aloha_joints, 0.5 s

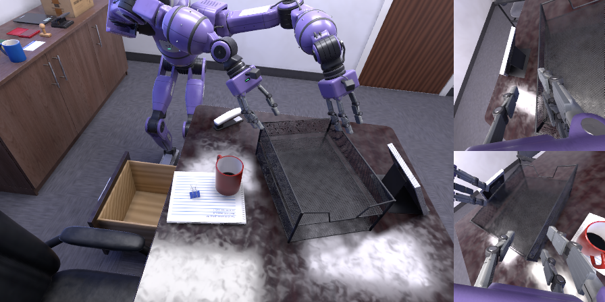R joints 156 7 -107 56 -60 32 49, 627 461 948, 32 63 -71, 57 -73 -39, 65. L joints 43 114 -13 72 81 -66 -156, 610 741 954, 31 52 -80, 50 -80 -33, 48. Torso joints 246. Camera 1366 374 1485, -72 -3 -69, -10 99 7
[0.756, 1.985, -0.222, 1.261, 1.416, -1.157, -2.725, 0.38, 2.726, 0.117, -1.875, 0.981, -1.048, 0.556, 0.860, 0.51, 0.246]

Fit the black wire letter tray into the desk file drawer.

[0.767, 1.933, -0.185, 1.231, 1.371, -1.170, -2.800, 0.38, 2.736, 0.081, -1.910, 0.949, -1.040, 0.536, 0.921, 0.51, 0.247]
